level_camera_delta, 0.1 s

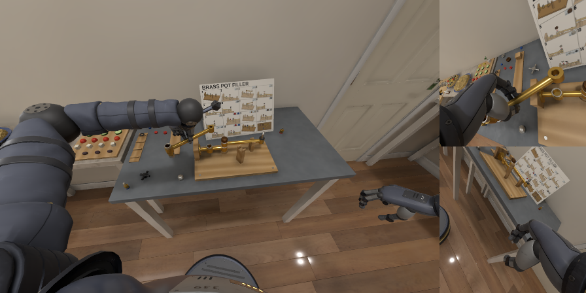R 508 498 173, 0 100 0, -58 0 81, 36, tips 14 21 124, 24 73 126, 6 73 125, -10 40 66, -21 39 59. L -131 428 439, 0 100 0, 59 0 -81, 12, tips 15 -32 124, 24 -60 125, 5 -60 125, -10 -43 56, -22 -42 51. Base. Camera 608, 0 73 68, 100 0 0

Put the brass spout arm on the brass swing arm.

R501501500500500500500t500500500i501500500m500500500r500500500l500500500 L538500504500501500488t501479492i498510496m500511495r500500500l500500500 B500500500
